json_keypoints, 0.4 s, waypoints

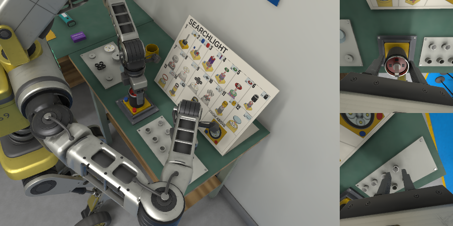R 373 -293 49, 1 0 -100, -28 -96 0, 30. L 326 -42 80, 0 0 -100, -12 -99 0, 67. Base. Camera 89 -610 860, 32 46 -83, 87 -49 6
{"right": {"points": [372.8, -293.6, 168.6, 380.3, -269.5, 48.7, 366.6, -317.2, 48.5]}, "left": {"points": [326.5, -42.8, 199.7, 321.3, -85.7, 79.6, 331.4, 0.7, 79.9]}, "base": [0.0, 0.0, 0.000]}

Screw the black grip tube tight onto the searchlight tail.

{"right": {"points": [372.7, -293.6, 168.5, 380.2, -269.5, 48.5, 366.4, -317.2, 48.4]}, "left": {"points": [326.6, -43.0, 200.0, 357.0, -73.5, 79.8, 295.5, -11.9, 80.1]}}
